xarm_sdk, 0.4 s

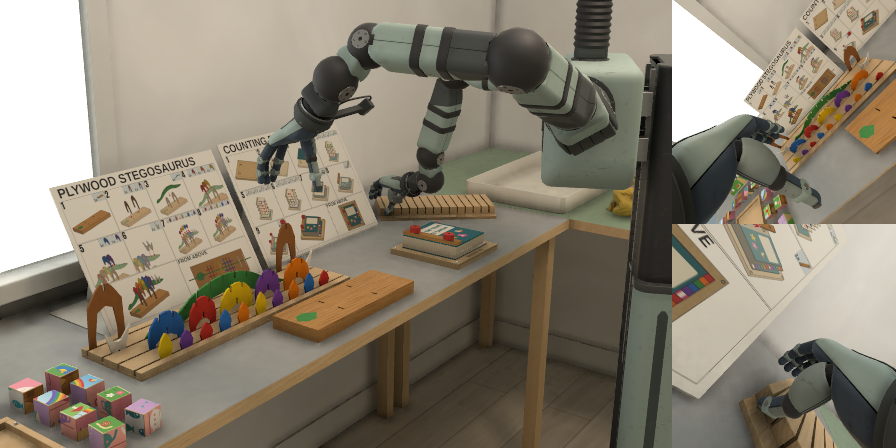R 537 -518 39, 41 -33 -85, 66 -53 52, 49, tips 13 8 104, 18 70 105, 4 70 105, -10 72 102. L 530 372 325, 0 1 -100, -91 41 1, 81, tips 13 10 103, 18 -89 104, 3 -89 105, -11 -90 102. Base. Camera 151 1756 694, 21 -93 -30, -98 -22 0
right.set_servo_cartesian([536.7, -517.6, 39.2, 148.4, 0.0, 51.2])
right.set_gripper_position(519)
right.move_thumb(12.6, 8.3, 104.2)
right.move_index(17.9, 70.1, 105.4)
right.move_middle(3.6, 70.1, 105.4)
right.move_ring(-10.2, 71.6, 102.1)
left.set_servo_cartesian([530.3, 371.6, 325.2, 179.6, 0.2, -114.1])
left.set_gripper_position(850)
left.move_thumb(12.6, 10.3, 103.3)
left.move_index(17.7, -89.0, 104.3)
left.move_middle(3.4, -89.5, 105.3)
left.move_ring(-10.6, -90.1, 102.1)
base.move(0.0, 0.0, 0.0)

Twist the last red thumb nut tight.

right.set_servo_cartesian([533.8, -538.9, 40.4, 148.2, -0.2, 52.3])
right.set_gripper_position(525)
right.move_thumb(12.7, 8.5, 104.2)
right.move_index(17.8, 70.1, 105.5)
right.move_middle(3.6, 70.3, 105.5)
right.move_ring(-10.3, 71.8, 102.1)
left.set_servo_cartesian([530.1, 371.9, 325.2, 179.7, 0.2, -114.1])
base.move(0.0, 0.1, 0.0)
